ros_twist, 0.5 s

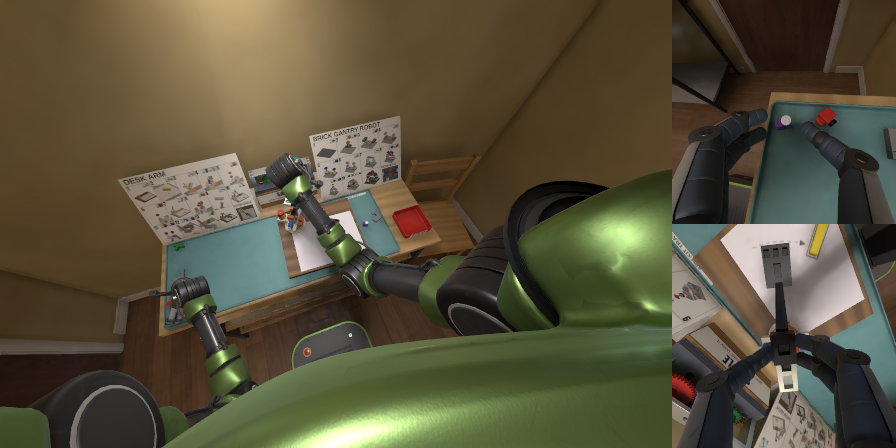R 594 -65 217, -2 0 -100, -87 49 2, 20, tips 0 -19 145, 12 19 146, -12 19 146. L 398 473 62, -21 68 -71, 97 7 -22, 36, tips 0 27 146, 12 -26 147, -12 -26 147. Base. Camera 96 -21 890, 47 -17 -87, -33 -94 0

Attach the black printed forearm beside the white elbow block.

right_twist: {linear: {x: 0.002, y: 0.000, z: 0.002}, angular: {x: 0.00, y: 0.00, z: 0.00}}
right_gripper: {position: 0.005}
right_thumb: {thumb_x: 0.000, thumb_y: 0.000, thumb_z: 0.000}
right_index: {index_x: 0.000, index_y: 0.000, index_z: 0.000}
right_middle: {middle_x: 0.000, middle_y: -0.002, middle_z: -0.002}
left_twist: {linear: {x: 0.000, y: 0.000, z: 0.000}, angular: {x: 0.00, y: 0.00, z: 0.00}}
left_gripper: {position: 0.036}
left_thumb: {thumb_x: 0.000, thumb_y: 0.000, thumb_z: 0.000}
left_index: {index_x: 0.000, index_y: 0.000, index_z: 0.000}
left_middle: {middle_x: 0.000, middle_y: 0.000, middle_z: 0.000}
cmd_vel: {linear: {x: 0.000, y: 0.000}, angular: {z: 0.000}}
